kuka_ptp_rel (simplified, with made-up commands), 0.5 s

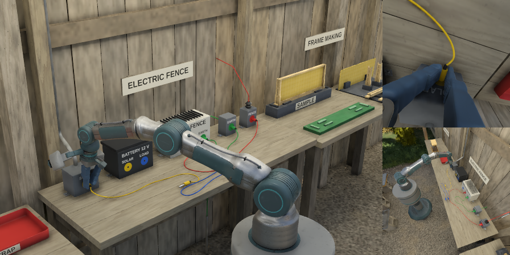R joints 4 69 37 -1 64 19, 837 -54 50, 18 -3 -98, 38 93 4, 11. Torso joints 166. Base. Camera -340 1415 1111, 40 -83 -40, -90 -43 0

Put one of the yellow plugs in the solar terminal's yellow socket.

PTP_REL {A1 -0.14, A2 -3.44, A3 6.71, A4 0.12, A5 -3.48, A6 -0.02}
GRIP(26.4)
SET_base({forward 0.6, left -0.2, turn_left -0.04})
